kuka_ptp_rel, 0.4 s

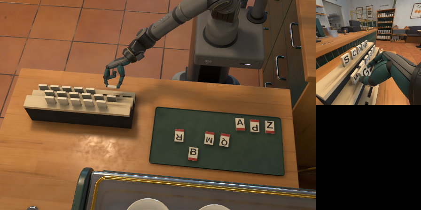R joints 14 33 -49 121 -36 -35 107, 389 -408 129, 74 -5 -67, -1 -100 7, 18, tips 13 18 104, 12 59 105, 6 37 53. Torso joints 520. Base. Camera 1170 -150 1334, -51 -6 -86, -10 100 -1

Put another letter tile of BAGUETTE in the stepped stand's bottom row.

PTP_REL {A1 17.58, A2 18.79, A3 10.45, A4 -9.39, A5 12.04, A6 -30.12, A7 4.24}
GRIP(2.5)
SET_thumb({thumb_x -0.1, thumb_y 2.6, thumb_z -0.2})
SET_index({index_x 0.9, index_y -2.6, index_z -0.7})
